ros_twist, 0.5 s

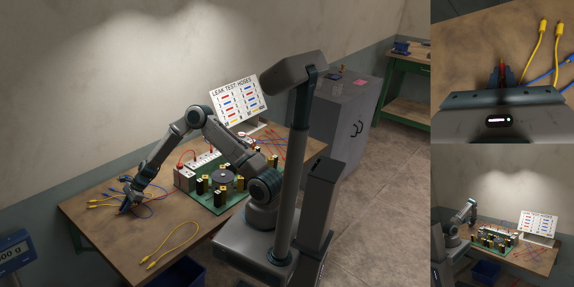R 654 197 17, 27 56 -79, 91 -42 2, 12. Base. Camera -320 988 1094, 45 -73 -52, -85 -53 1

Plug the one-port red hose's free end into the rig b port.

twist: {linear: {x: 0.001, y: -0.023, z: 0.081}, angular: {x: 0.01, y: 0.12, z: -0.04}}
gripper: {position: 0.000}
cmd_vel: {linear: {x: 0.000, y: 0.000}, angular: {z: 0.000}}
